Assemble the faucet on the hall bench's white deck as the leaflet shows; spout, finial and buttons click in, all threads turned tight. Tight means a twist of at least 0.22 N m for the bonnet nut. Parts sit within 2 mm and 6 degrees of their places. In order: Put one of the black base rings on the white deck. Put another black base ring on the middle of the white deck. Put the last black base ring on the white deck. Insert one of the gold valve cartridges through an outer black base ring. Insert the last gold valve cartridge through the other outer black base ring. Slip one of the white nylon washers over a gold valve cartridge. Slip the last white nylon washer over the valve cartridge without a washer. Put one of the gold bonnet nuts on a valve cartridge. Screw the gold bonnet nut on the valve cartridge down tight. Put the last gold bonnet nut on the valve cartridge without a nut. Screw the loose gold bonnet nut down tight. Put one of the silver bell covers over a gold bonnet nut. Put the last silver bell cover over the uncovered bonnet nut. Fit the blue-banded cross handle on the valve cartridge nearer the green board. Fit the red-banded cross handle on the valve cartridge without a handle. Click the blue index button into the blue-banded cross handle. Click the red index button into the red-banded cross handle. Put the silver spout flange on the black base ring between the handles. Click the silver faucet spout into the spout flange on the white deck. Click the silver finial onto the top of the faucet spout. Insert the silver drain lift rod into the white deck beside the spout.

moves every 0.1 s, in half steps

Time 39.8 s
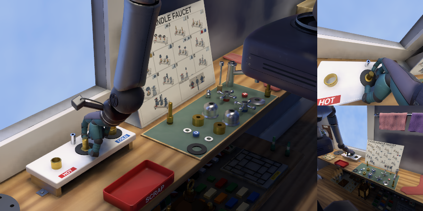C528 R456672512474596489462500592030t517516607i516577608m506545563r490543556l478542551e498538486

R502500500
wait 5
Rt500503499i501497499
Rt500500499i500499500
Rt500498500i500502500
Rt499495504i499504504
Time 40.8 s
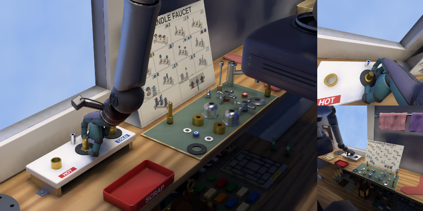C528 R456672512474596489462500592031t517515607i516578608m506545563r490543556l478542551e498538486

Ri499505505m500500501
Rt499496504m500499505r500500503l500499501
Rr500500504l501497503
Rt499498502m500499505
Ri500502501
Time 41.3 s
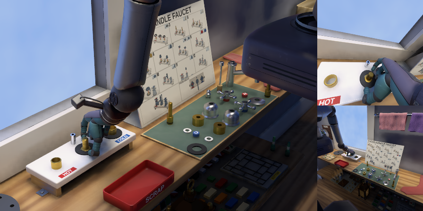C528 R456672512473596489462500592036t516512611i515581613m506544568r490543559l478539553e498537486

R502502498t499497502r500499501l500500501
R504498499
R504490499t499497501i499501500l500501501
R510478500i500500499r500499501
R521466505500498500500t500500499i500499499m500500501l501500501
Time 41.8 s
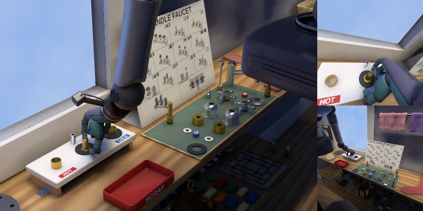C528 R457669512474596489462500592039t515510613i515583613m506544569r490542561l478540555e499535486

R545466511500496498500t500501499m500499503r500500502l501499502
R572476519501492496500t500502499m500499504r500500502l501499503
R595490525503490496500r500500502l500500502
R611504528503490496500m500500502r500500502l500500502
R619514529503490496500
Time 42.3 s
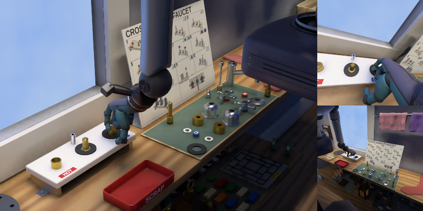C528 R475665516477597489456500590036t515512612i515582613m506543573r490542564l479539558e501529495

R621520529501490496500r500499502l500500502
R621524531501490496500
R621526531501490496500
R621526531503490496500
R621526529503490496500e512554552
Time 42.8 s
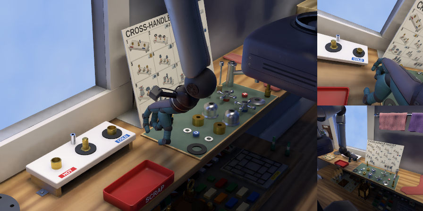C528 R499670522481597489450500587036t515512612i515582613m506543574r490541566l478539559e504536509

R617524529503490496500m500500501e513558547
R613524528503490496500
R601524526503490496500
R586524522503490496500
R564524516503492496500
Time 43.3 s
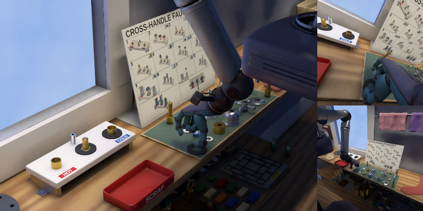C528 R523675528484598489443500582036t515512612i515582613m506543575r490541566l478539559e507549519

R547522509503494496500
R529520507502496498500
R516516502
hold
R502506500
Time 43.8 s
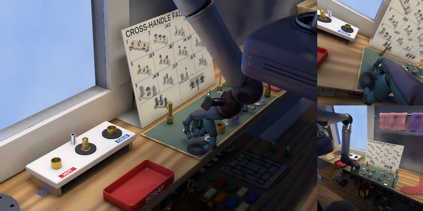C528 R529679530486598490441500581036t515512612i515582613m506543575r490541566l478539559e509556522

hold
hold
hold
R502508500
R500516500
R500524500
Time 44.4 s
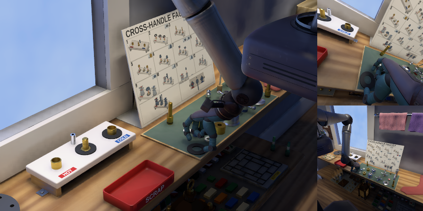C528 R529680530486598490441500581036t515512612i515582613m506543575r490541566l478539559e509557522

R500524500
R502520498
R502514498
hold
R500508500500498500500
hold
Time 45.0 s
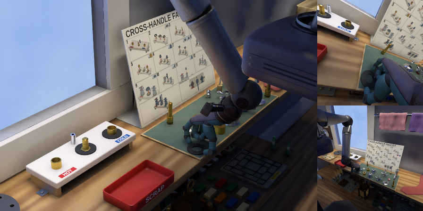C528 R529683530486598490441500580035t515513611i515582612m506543575r490541566l478539559e510559522

hold
hold
Rt500505496i501495495
hold
Ri501495496
Rt500501499i500501500
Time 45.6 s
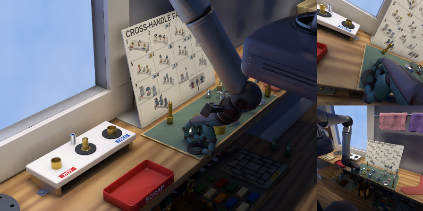C528 R529684530486599490440500580029t516517607i516578608m506543575r490541566l478539559e510560522

Rt500501500i500499500m500500499
Rt500503500i500497500m500500497r500500498l501501498
Rr500500497
Rt501505499i501494499m500500497l501500497
Rt501506498i501494498m500500497r500500497l500500498
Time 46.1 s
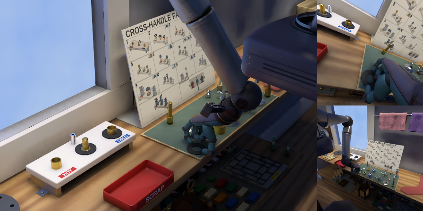C528 R529683530486598490440500580029t516517608i516577608m506543571r490541563l479539557e510560522

Ri501493498m500500497r500500497l500500498
Rt500507498m500500497l500500498
Rt500507498i501492498m500500497r500500497l501501498
Rm500500497l501501498
R500498500
R500494500m500500497r500501498l500500498
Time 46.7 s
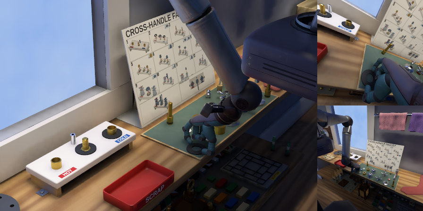C528 R529683530486598490440500580029t516517607i516578608m506543566r490541559l479540553e510560522

R500488498
R493480495500498500500
R479472491500494500500m500501499r499501499l500501499e485464479
R458466483500490500500
R436464472500486500500
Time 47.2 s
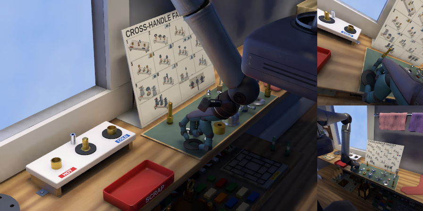C528 R526678528487599489438500578029t516517607i516578608m506544563r490542557l479541551e507554519

R413464462500484500500m500501499r500501499l500501499
R398468454500482500500
R390470450500482500500
R386474450500482500500e482434432
R386474450500482500500e487442431
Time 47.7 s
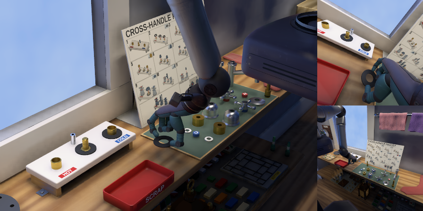C528 R503671519488599488428500569029t516517607i516578608m506545562r490543556l478542551e503539507

R386474450500482500500e492444438
R386474450500482500500e497450445
R388474452500482500500e498454447
R386474450500482500500e500460449
R386472450500482502500e501466456
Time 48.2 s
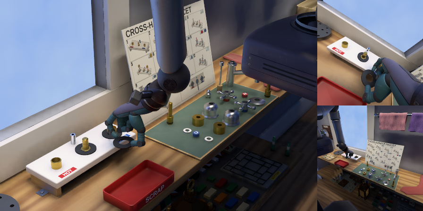C528 R478665508490599486419500559029t516517607i516578608m506545562r490543556l478542551e501528494

R386474450500482502500e501474458
R388476452500482500500
R390480452500482500500
R394486453500482500500
R405498459500484500500
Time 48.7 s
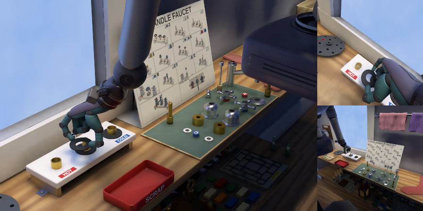C528 R453660497493599485412500547029t516517607i516578608m506545562r490543556l478542551e501525486

R421510463500484500500
R441520475500486502500
R466528485500490502500
R485528494
R496522497
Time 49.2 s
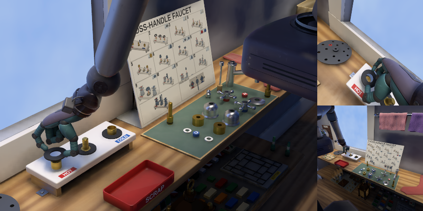C528 R440664492494599484408501538029t516517607i516578608m506545562r490543556l478542551e499532485

hold
hold
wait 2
R502502500
R504504501497500504500
R504508501
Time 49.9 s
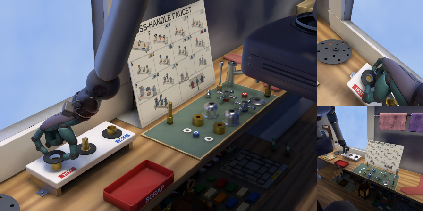C528 R440666492493598484408500538029t516517607i516578608m506545562r490543556l478542551e499533486

R506512501t499507498
R504512499
R502510500
R502506500
R502506500
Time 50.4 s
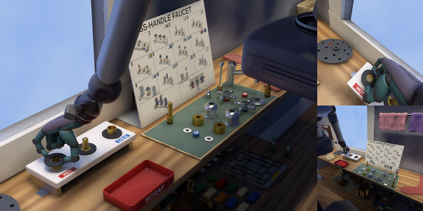C528 R440668492492598483408499538029t516517607i516578608m506545562r490543556l478542551e499535487

hold
hold
hold
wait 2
R504502501498500502500
R504506501
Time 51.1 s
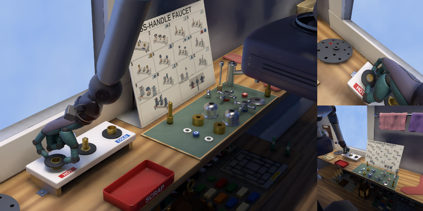C528 R440668491492598482408499538029t516517607i516578608m506545562r490543556l478542551e499536487

R504510501
R502512500
R502514500
R502514500
R502516498
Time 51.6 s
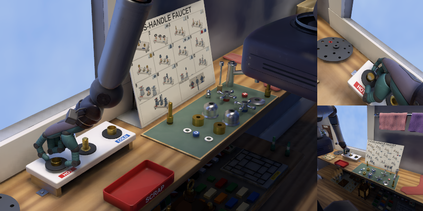C528 R440671492492598482408499538029t516517607i516578608m506545562r490543556l478542551e498538488

R500514498
R500510500
R502506500
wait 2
Rt500504499i501495498
Rt500501500i500499500
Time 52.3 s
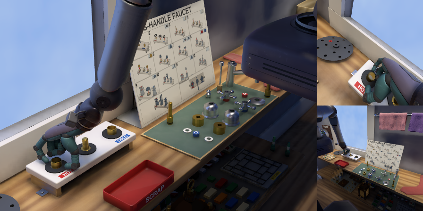C528 R440672491491598482408499538029t516517607i516578608m506545562r490543556l478542551e498540488

Rt500498501i500502503
Rt499496503i499504507
Rt499496503
hold
Rt499498501i499505503
R504504499
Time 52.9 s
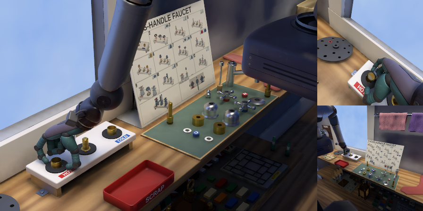C528 R440672492491598482408498538033t515514610i516578613m506545562r490543556l478542551e498539488

R504500501i499506503
R504492501i500507503
R507480507i500507503
R519468521500500500500
R538460540502502500500t501499501i500498497m500499504r500498502l500499501
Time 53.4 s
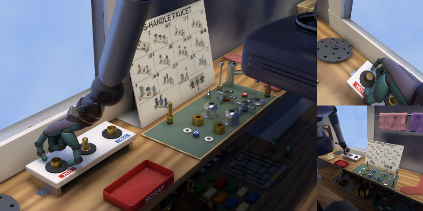C528 R441669493491598482408499538038t514512610i515586617m506545562r490543556l478542551e499536489

R559462562504504499500i500496496m500499506r500498506l501498505
R575468579506506499500m500500506r500500505l500498504e516454537
R585476588506506499500m500500506r500499503l501498504
R589480591506506499500m500500505r500500502l500499504
R591484593506506499500m500499505r500500502
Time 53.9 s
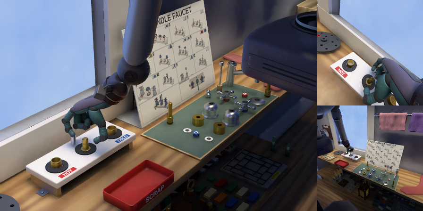C528 R457662509491599487409497542036t515512611i515582613m506544571r490541562l479539556e503526499

R591484593506506499500r500500502
R590484595506508499500r500500502l501500502
R590484595507508497500r500500502
R591486593507506497500r500500502
R589484593506506499500e535486560
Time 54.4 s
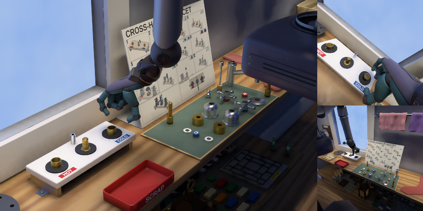C528 R477658531492599492412496547036t515512611i515582613m506543574r490541565l479539559e510522513

R589486593506506499500r500499501e535488558
R589486593506506499500e538488557
R591490593507506497500
R589496593507506497500
R587506591507506497500
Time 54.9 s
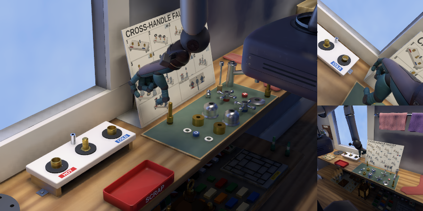C528 R497655551493600498414495550036t515512611i515582613m506543574r490540566l479539560e518520526

R578516581506506499500
R564528567506506499500
R549536548506506499500
R530538529506506499500
R518534515
